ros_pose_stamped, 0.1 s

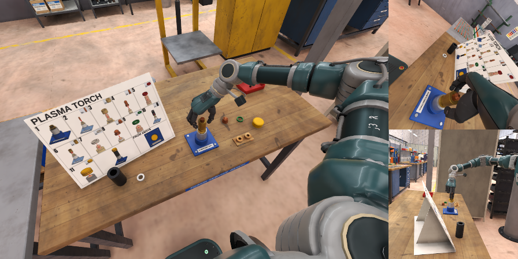R 502 -236 137, 0 -1 -100, 11 99 -1, 41, tips 15 19 124, 23 74 125, 6 75 125, -10 40 66, -22 40 59. Base. Head -24 53. Camera 121 -35 659, 55 -24 -80, -40 -92 0
pose: {position: {x: 0.5025, y: -0.2360, z: 0.1372}, orientation: {x: 0.055, y: 0.998, z: -0.006, w: 0.000}}
gripper: {position: 0.0405}
thumb: {thumb_x: 0.0150, thumb_y: 0.0191, thumb_z: 0.1244}
index: {index_x: 0.0234, index_y: 0.0744, index_z: 0.1253}
middle: {middle_x: 0.0062, middle_y: 0.0748, middle_z: 0.1254}
ring: {ring_x: -0.0101, ring_y: 0.0402, ring_z: 0.0661}
little: {little_x: -0.0219, little_y: 0.0396, little_z: 0.0591}
base: {forward: 0.0000, left: 0.0000, turn_left: 0.000}
head: {pan: -0.413, tilt: 0.918}

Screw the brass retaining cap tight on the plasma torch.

pose: {position: {x: 0.5024, y: -0.2353, z: 0.1364}, orientation: {x: -0.188, y: 0.982, z: -0.003, w: -0.003}}
gripper: {position: 0.0407}
thumb: {thumb_x: 0.0150, thumb_y: 0.0192, thumb_z: 0.1244}
index: {index_x: 0.0234, index_y: 0.0746, index_z: 0.1253}
middle: {middle_x: 0.0062, middle_y: 0.0743, middle_z: 0.1255}
ring: {ring_x: -0.0102, ring_y: 0.0400, ring_z: 0.0658}
little: {little_x: -0.0217, little_y: 0.0396, little_z: 0.0592}
base: {forward: 0.0001, left: -0.0001, turn_left: 0.000}
